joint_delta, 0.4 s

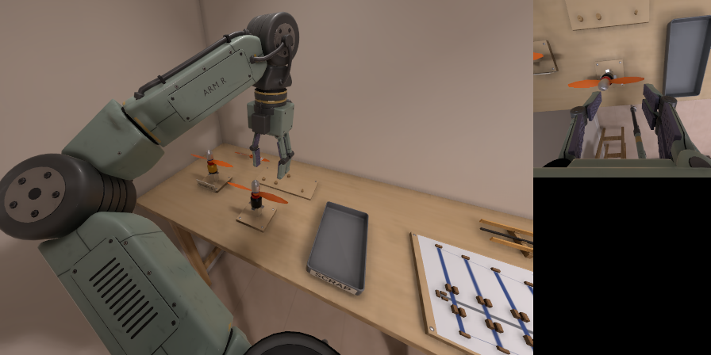R joints -79 114 58 101 -123 -113 157, 595 138 218, 0 0 -100, -23 -97 0, 66. Torso joints 569. Base. Head 18 37. Camera 238 27 462, 75 25 -61, 32 -95 0

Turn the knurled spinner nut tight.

R511510494503485501478505 B500500500
